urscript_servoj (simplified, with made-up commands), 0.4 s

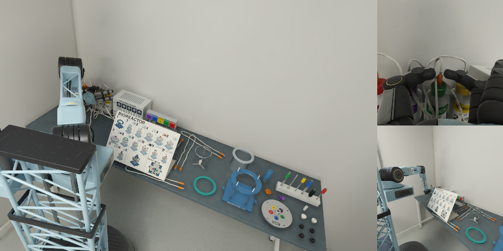R joints -28 79 5 80 45 -88 68, 918 285 970, 94 -30 16, -32 -95 7, 16, tips 0 -22 157, 30 124 158, 0 18 160, -30 117 163. Torso joints 648. Base. Camera -588 -432 2015, 78 1 -62, 15 -97 17
servoj([-0.4905, 1.3786, 0.0879, 1.4041, 0.7815, -1.5404, 1.1844])
rq_move(227)
set_thumb([0.000, -0.022, 0.157])
set_index([0.030, 0.124, 0.158])
set_middle([0.000, 0.018, 0.160])
set_ring([-0.030, 0.117, 0.163])
set_torso([0.648])
set_base([0.000, 0.000, 0.0000])

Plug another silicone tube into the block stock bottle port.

servoj([-0.5093, 1.3593, 0.1017, 1.4679, 0.8019, -1.5898, 1.1956])
rq_move(228)
set_thumb([0.000, -0.021, 0.158])
set_index([0.030, 0.125, 0.157])
set_ring([-0.030, 0.130, 0.152])
set_base([0.000, 0.000, -0.0002])
